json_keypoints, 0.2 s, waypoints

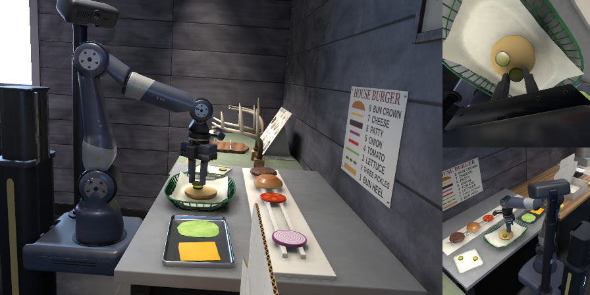R 353 45 61, 0 0 -100, 85 -52 1, 31. Base. Camera 444 -1068 391, -2 98 -19, 100 3 6
{"arm": {"points": [352.3, 45.2, 180.7, 331.2, 58.1, 60.5, 374.6, 31.4, 60.8]}, "base": [0.0, 0.0, 0.000]}

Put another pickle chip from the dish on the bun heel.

{"arm": {"points": [352.5, 45.6, 167.5, 333.6, 57.1, 47.4, 372.4, 33.2, 47.6]}, "base": [0.1, 0.0, 0.000]}
